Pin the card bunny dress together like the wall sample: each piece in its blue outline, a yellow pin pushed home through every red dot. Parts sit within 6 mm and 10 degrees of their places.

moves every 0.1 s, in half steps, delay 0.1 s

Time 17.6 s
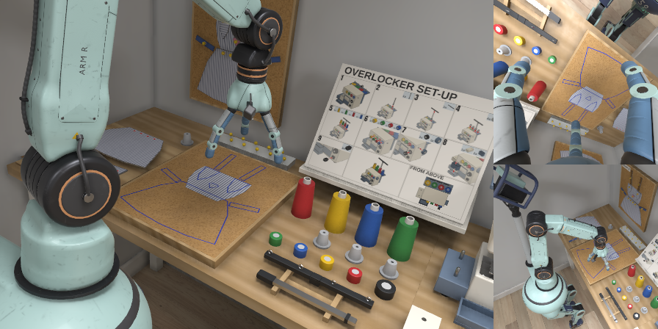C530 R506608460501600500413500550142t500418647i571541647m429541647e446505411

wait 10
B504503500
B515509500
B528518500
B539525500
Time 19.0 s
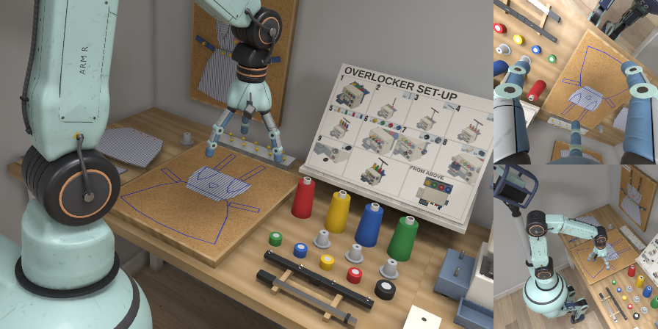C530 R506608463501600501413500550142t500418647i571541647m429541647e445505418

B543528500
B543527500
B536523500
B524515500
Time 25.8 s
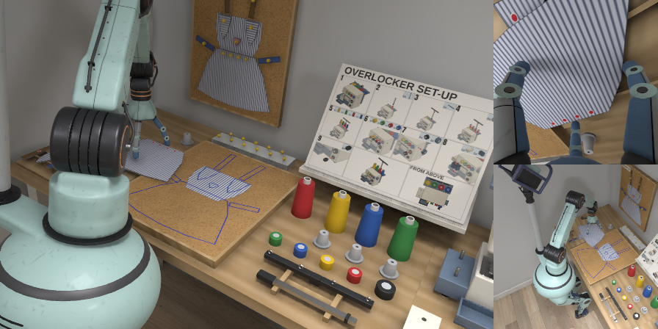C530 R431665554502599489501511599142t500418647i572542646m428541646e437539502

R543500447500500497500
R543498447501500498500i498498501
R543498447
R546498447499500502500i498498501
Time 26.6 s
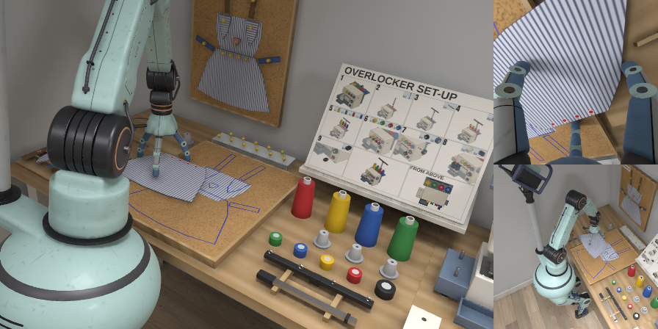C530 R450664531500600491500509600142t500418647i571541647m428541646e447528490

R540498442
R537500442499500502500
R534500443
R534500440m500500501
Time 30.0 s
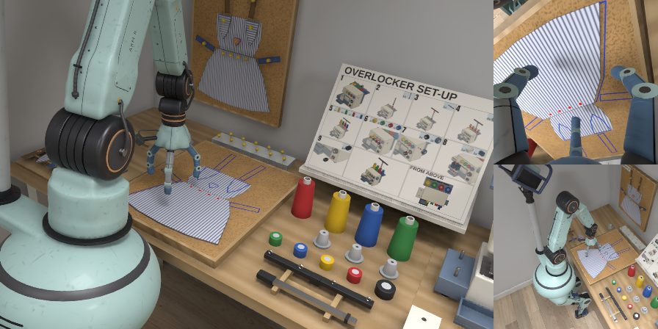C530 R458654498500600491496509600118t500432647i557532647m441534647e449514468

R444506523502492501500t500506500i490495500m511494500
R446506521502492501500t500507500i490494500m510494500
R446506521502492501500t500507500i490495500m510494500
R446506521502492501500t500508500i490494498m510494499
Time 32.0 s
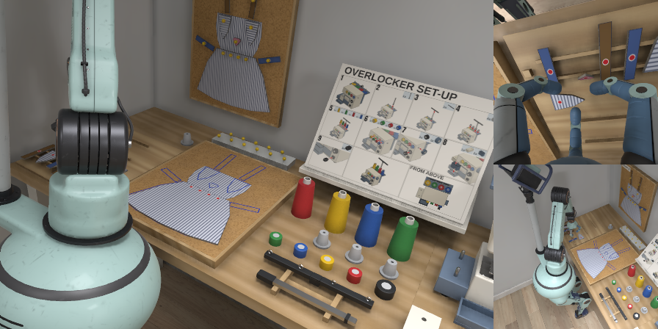C530 R397660523500600497468503595046t500469633i527515632m473515633e421524485

R446504521502492501500
R446506521502492501500
R444506523502494501500
R444506523503494500500
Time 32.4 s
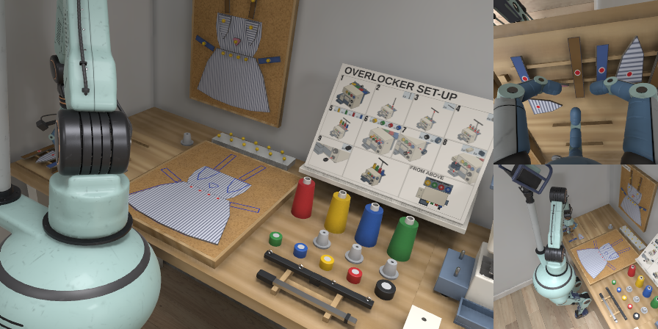C530 R385661527500600498462502592046t500469632i527515632m473515633e414528488

R446506521503492500500
R446504521502492501500
R446504521502492501500
R453504519502494501500
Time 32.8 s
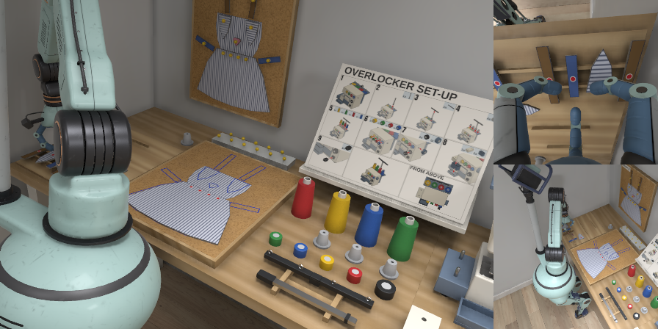C530 R373662532500600499457501590046t500469632i527515632m473515633e407533490

R459504517502494501500
R477502510
hold
R500500500
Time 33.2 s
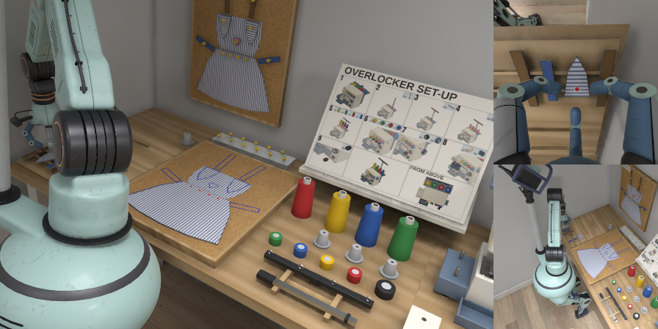C530 R366663535500600500454501589046t500469632i527515632m473515633e404535491

hold
R500502500
R500514500
R500528503500498500500
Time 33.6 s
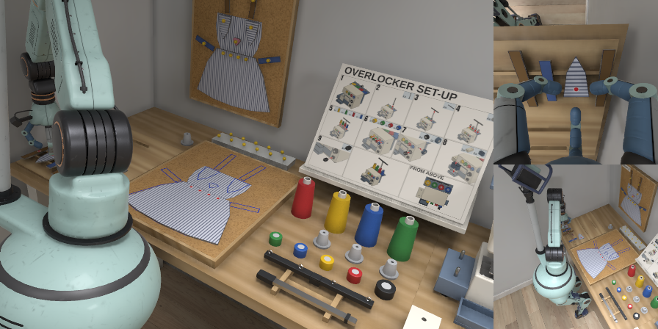C530 R366664535500600500454500589046t500469632i527515632m473515633e404536492

R499532504
R499528504500498500500
R502518501
hold
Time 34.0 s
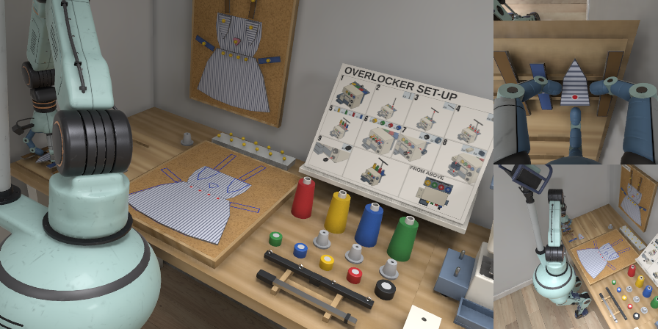C530 R366670536500600499453501588046t500469632i527515632m473515633e402539494

R500500500
Rt500504500i496498500m504498500
hold
Ri496498500m504498500
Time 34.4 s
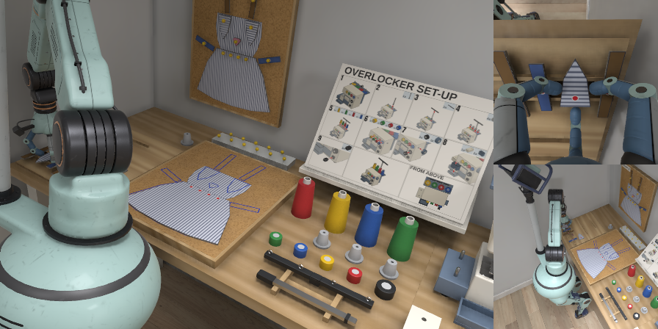C530 R366670536500600500453500588042t500471632i525514633m475514633e402539494

Rt500501500i500501500m504497500
Rt500503499i498498499m502499499
Rt500505498i495497497m505497497
R500496500t500503499i496497498m502499498
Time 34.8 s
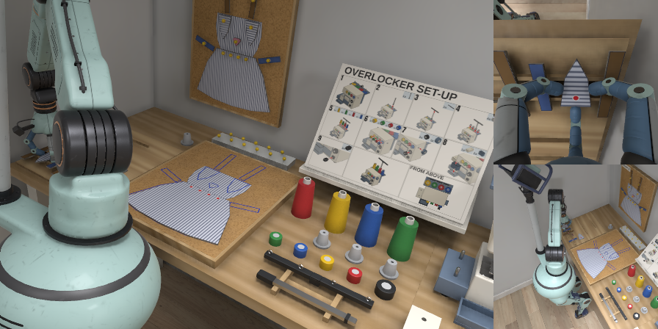C530 R366670536500600500453500588040t500472633i525514632m477513633e402539494

R506478499
R515460497
R540454493
R569456490
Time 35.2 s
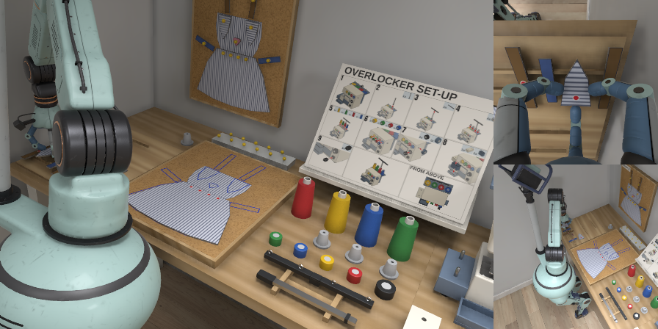C530 R370663535500600500453500588039t500472633i524515632m477513632e407534491

R590472488500500500500
R599492486t500503498i497496498m502499499
R603500484t500504498
R603500484i496496498
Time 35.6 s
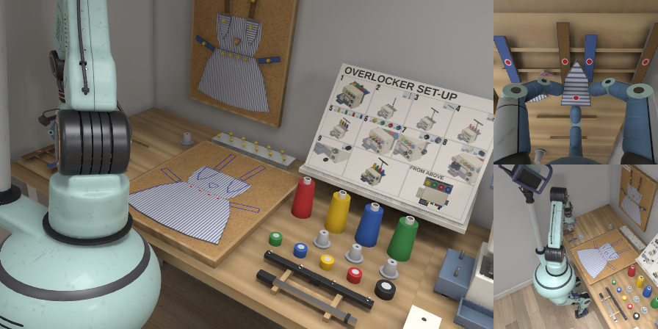C530 R391659532500600500453500588039t500472633i524514632m477513632e419527488

R605500485
R604500487m503499499
R602500485
R603500484
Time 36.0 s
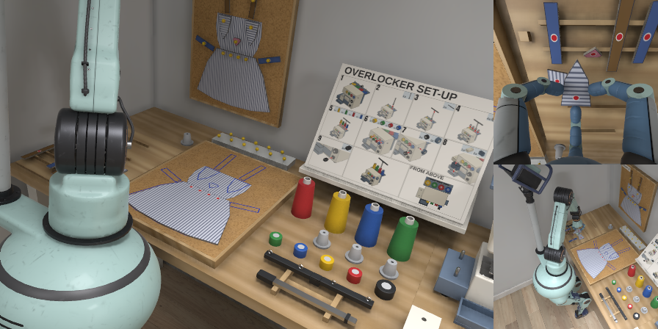C530 R414659529500600500453500588039t500472633i524514632m477513632e431523485

R602500485
R602500485
R602500485
R603500484
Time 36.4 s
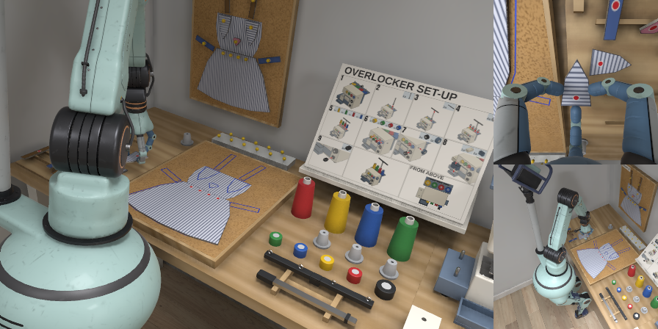C530 R437659526500600500453500588039t500472633i524514632m477513632e442521482

R604500487
R604500487500500500500
R604500487
R604500487
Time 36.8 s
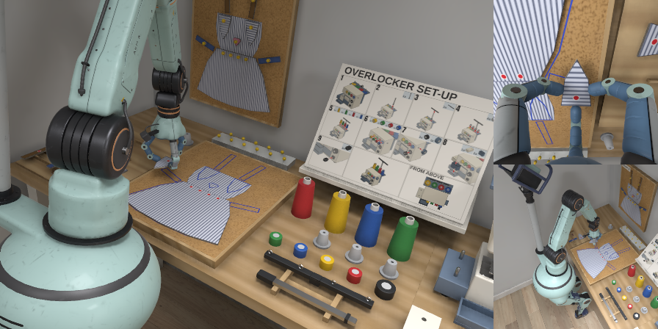C530 R460659523499600500453500588039t500472633i524514632m477513632e452521480

R602500485i497495498m502499500
R602500485
R604500487
R604502487
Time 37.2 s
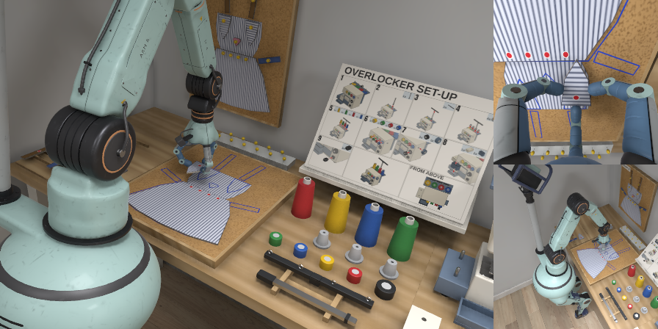C530 R483659519499600500452500588039t500472633i525514632m478513633e462523478

R601510487
R594518486
R571524489
R545526494
